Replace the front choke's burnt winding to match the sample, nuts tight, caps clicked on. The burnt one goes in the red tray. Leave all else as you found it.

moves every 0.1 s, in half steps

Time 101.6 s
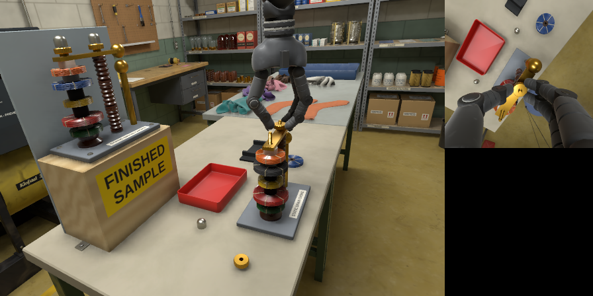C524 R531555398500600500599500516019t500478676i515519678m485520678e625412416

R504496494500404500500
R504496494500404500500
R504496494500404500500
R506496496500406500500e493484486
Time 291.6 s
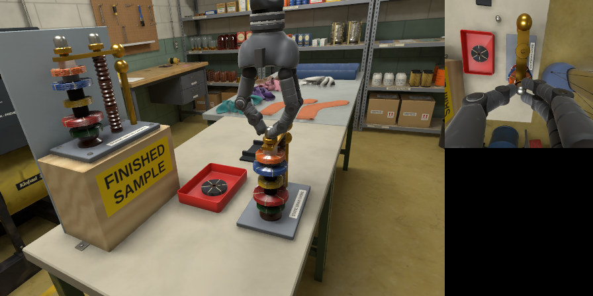C524 R523552382500600500590500455006t500485676i515514677m485514677e615419420

hold
hold
R502502498t500507497i500495498m500495498
R502498498t500499500i500499500m500499500
R502496498t500498500i500501500m500501500
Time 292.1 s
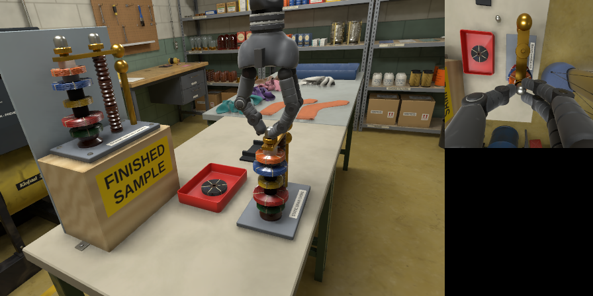C524 R523552382500600500590500455009t500484676i515514677m485515677e615419420

R502494498t500497500i500503500m500503500
R502486498t500497500i500504500m500504500
R502474498t500492500i500509500m500508500
R504460498t500490500i500511500m500512500
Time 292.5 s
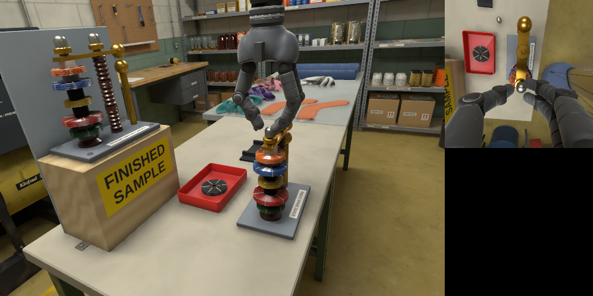C524 R522549382500600500590500455021t500478676i515521677m485521677e616417419

R504454504m500508500
R502462526i500505501
R501478554
R503494580
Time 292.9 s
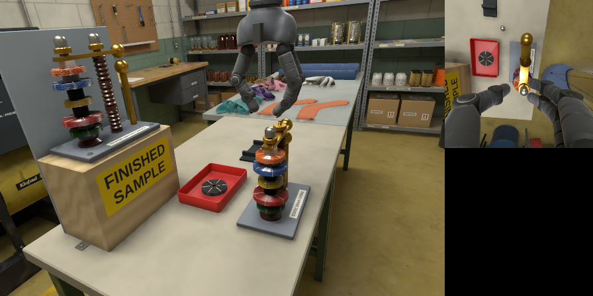C524 R523542391500600499590500456033t500472676i515528678m485528678e622416418

R504504596
R504516600t500499500
R504526596502498500500m500500501
R504538594
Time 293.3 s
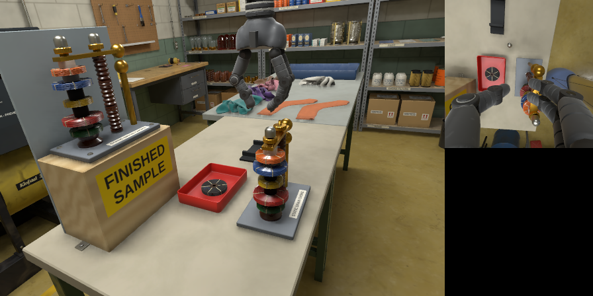C524 R523547413500600499590500456034t500471676i515528678m485528678e626421423

R504548588
R503562582504500500500
R505570574
R504580564
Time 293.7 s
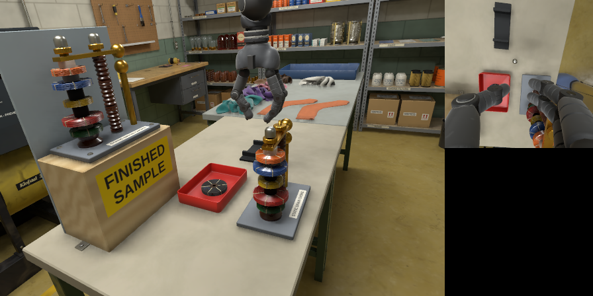C524 R523562430500600499590499456034t500471676i515528678m485528678e625429428

R503586552
R503596540
R502594530e474556528
R503592518
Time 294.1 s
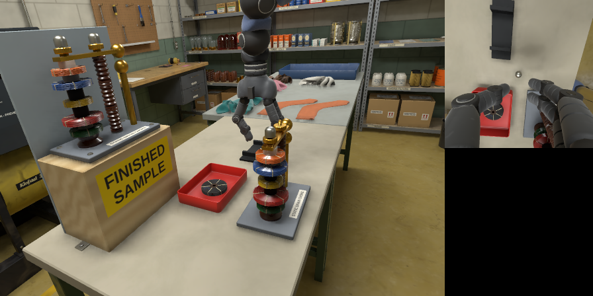C524 R523582439501600499590499456034t500471676i515528678m485528678e620440434

R503578508502498502500
R502558502
R502532498
R502514496
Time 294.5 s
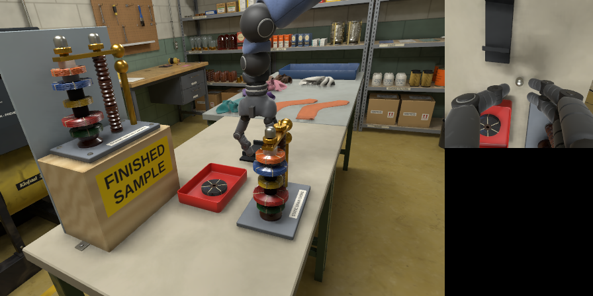C524 R523594440500600500590500457034t500471676i515528678m485528678e617448437

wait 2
R502496498
hold
R502502498
R502510498
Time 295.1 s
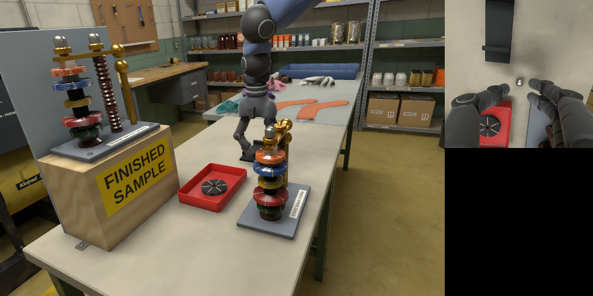C524 R523594440500600500590500457034t500471676i515528678m485528678e617449437

R502522498
R502536498
R502540498
R502530498
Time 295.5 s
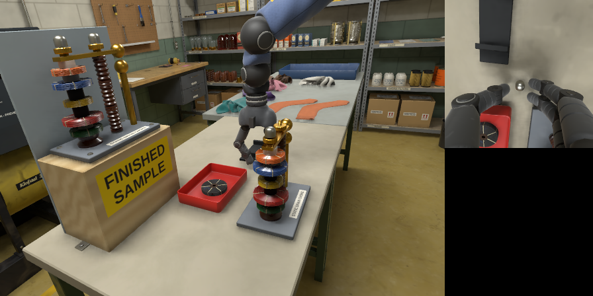C524 R523602440500600500590500457034t500471676i515528678m485528678e614453439

R502516498
R502508496
R502504496
hold
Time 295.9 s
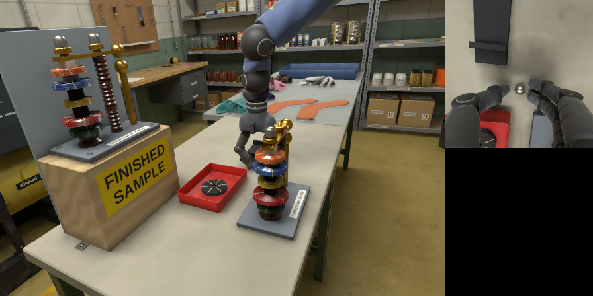C524 R523605440500600500590500457034t500471676i515528678m485527678e613455440

hold
Rt500504500i500495500m500495500
hold
Ri500495500m500495500
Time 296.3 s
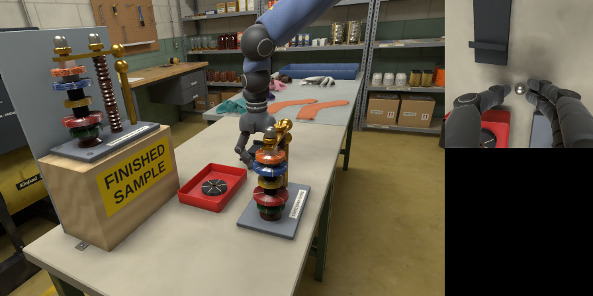C524 R523605440500600500590500457027t500474676i515524678m485524678e613455440

Rt500504500i500495500m500495500
Rt500504500i500495500m500495500
Rt500504500i500495500m500495500
Rt500504500i500495500m500495500
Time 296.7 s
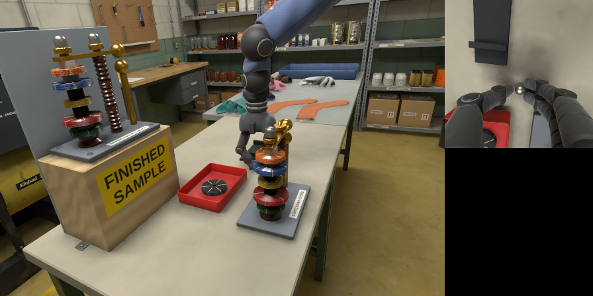C524 R523605440500600500590500457018t500479676i515518678m485519678e613455440

Rt500504500i500495500m500495500
Rt500504500i500495500m500495500
Rt500504500i500495500m500495500
Rt500499500i500499500m500499500
Rt500503499i500497499m500498499
Rt500507497i500495497m500495497
Rt500510496i500493497m500493497
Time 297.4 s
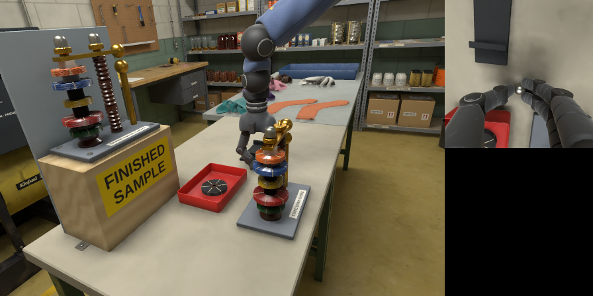C524 R523605440500600500590500457010t500482676i515514678m485515678e613455440

Rm500494498
hold
hold
R502492498
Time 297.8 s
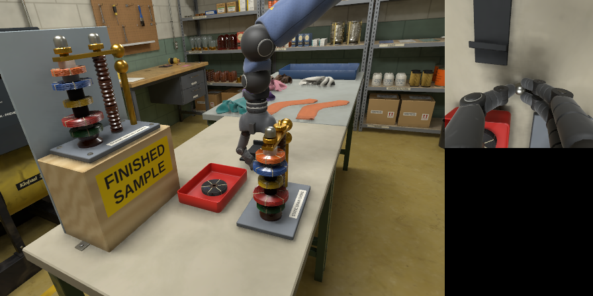C524 R523605440500600500590500457008t500483676i515513677m485514677e614455440

R502486498m500494498
R502472498
R502458498
R502434494
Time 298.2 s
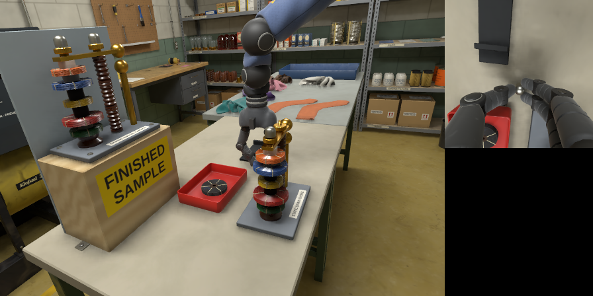C524 R523600440499600500590501457008t500483676i515513678m485514678e615452439

R503412492
R505396484
R507394478
R506392470
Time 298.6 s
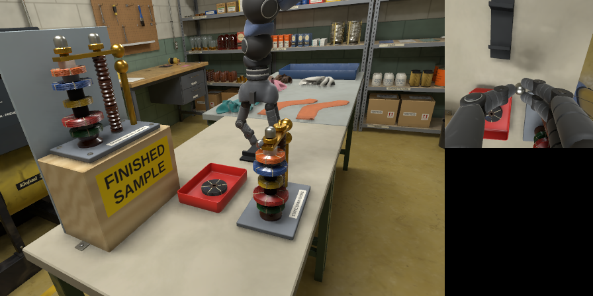C524 R524580437499600501590501457008t500483676i515513678m485514678e622441434

R508396463
R509398453e520444469
R512404443498502498500e520448469
R514410431
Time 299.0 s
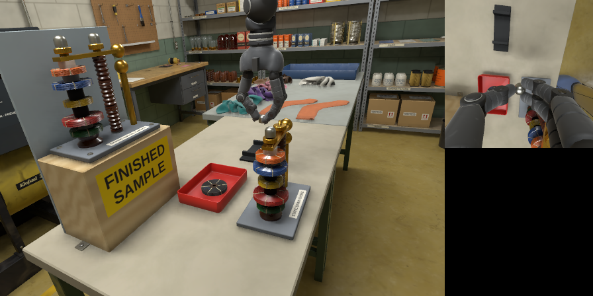C524 R526559428499600501590501456008t500483676i515513678m485514678e628428427

R515420423
R517434415
R518448409
R518474409
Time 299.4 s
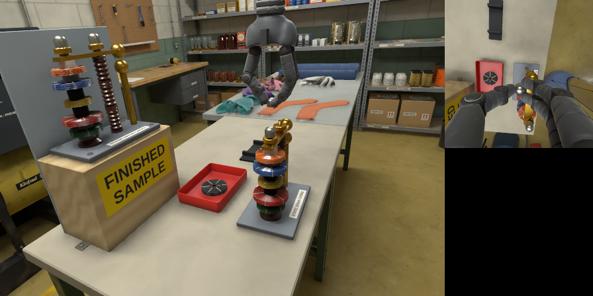C524 R529544411499600501590501456008t500483676i515513678m485514678e633420422

R517496419
R511514445498502500500
R504520476
R503514492
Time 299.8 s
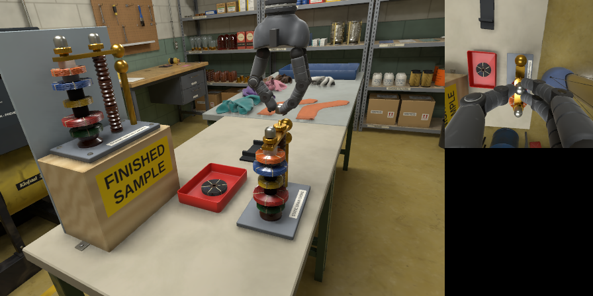C524 R531546399499600500589501455008t500483676i515513678m485514678e632420422

hold
hold
hold
R502504496t500510496i500493497m500492497
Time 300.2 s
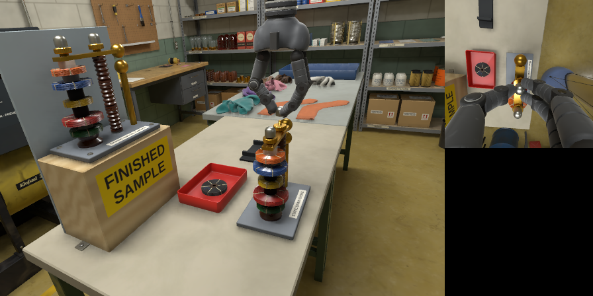C524 R531547399499600500589500455008t500483676i515513678m485514678e632421422

R500512496t500513495i500490496m500489496
R500516498
R502514498t500513495
R504512496
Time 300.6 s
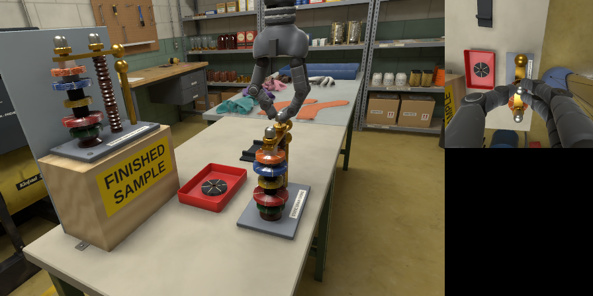C524 R531551399500600500589500455007t500484675i515512677m485514678e631422424

R502510496m500488496
R502510496m500488495
R502510496
hold
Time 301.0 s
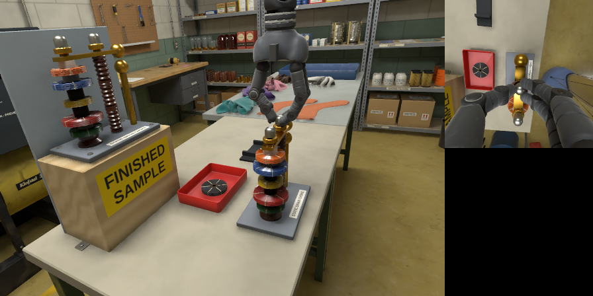C524 R531552399499600500589501455006t500483676i515511676m485513677e630423424

hold
R504502496t500510496i500494498m500492497
R504498496t500504499i500498500m500497499
R504496496t500499500i500501500m500501500
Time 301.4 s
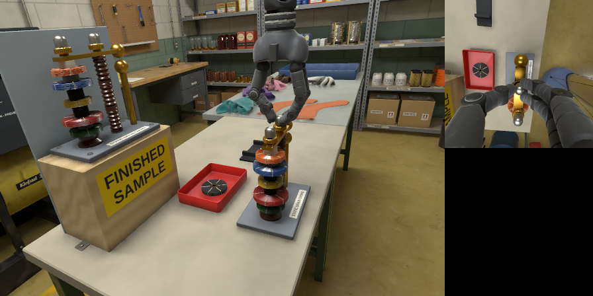C524 R531552399500600500589500455007t500483676i515511677m485513677e630423424

R502494496t500498500i500502500m500502500
R502486496t500497500i500504500m500503500
R504472494t500496500i500505500m500504500
R507450490502500500500t500488500i500516500m500514500
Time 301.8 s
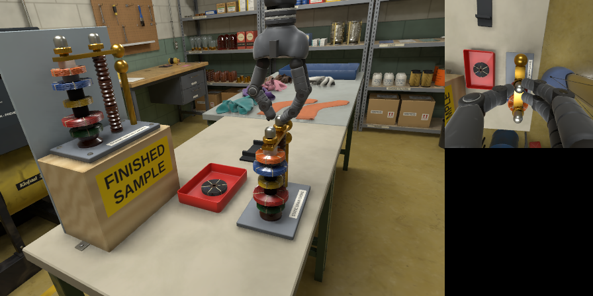C524 R531550399499600500590500455014t500479676i515515677m485516677e631422423

R511432481t500481500i500523501m500521501
R518416469t500476500i500527501m500526501
R524412460t500484500e536458466
R525418458
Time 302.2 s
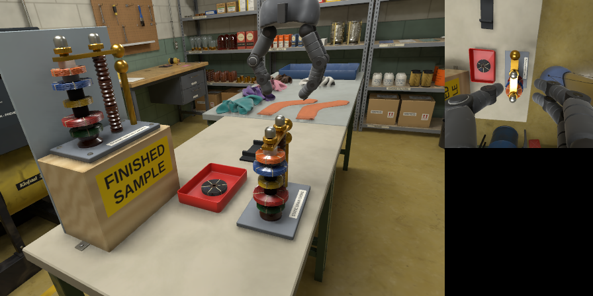C524 R535533393499600501590501455063t500456676i515541678m485541678e638414417

R524432460t500497500
R518458471498500498500
R511478481
R505492490
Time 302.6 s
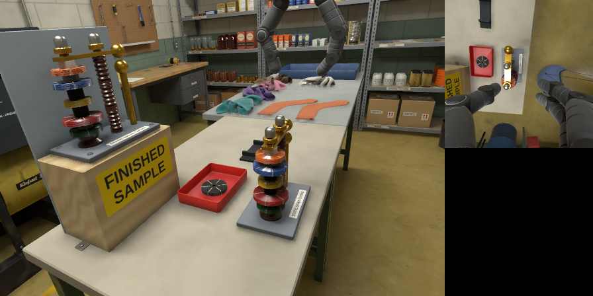C524 R538523387500600501590501456069t500453676i515545678m485545678e643409412

hold
hold
hold
hold
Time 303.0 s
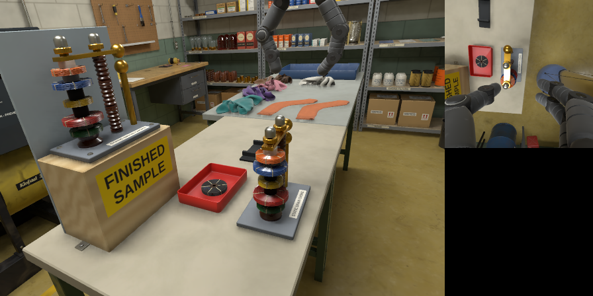C524 R538523387500600500590500456069t500453676i515545678m485545678e643409412

hold
hold
hold
hold
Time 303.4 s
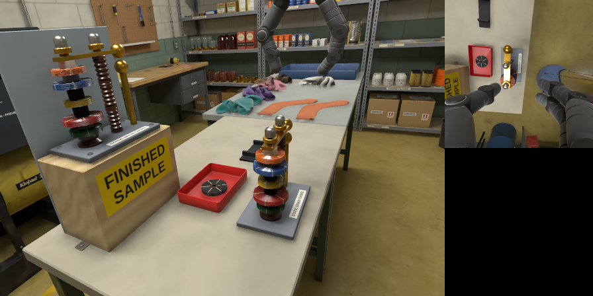C524 R538523387500600500590500456069t500453676i515545678m485545678e643409412

hold
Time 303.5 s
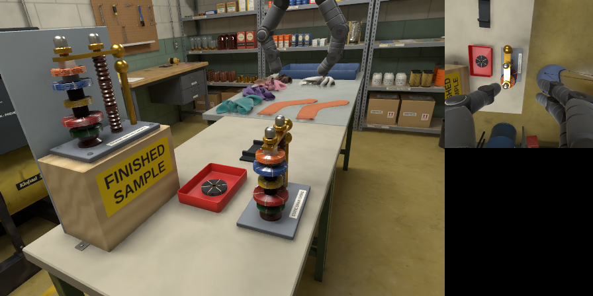C524 R538523387500600500590500456069t500453676i515545678m485545678e643409412

hold
hold
hold
R502496498
done
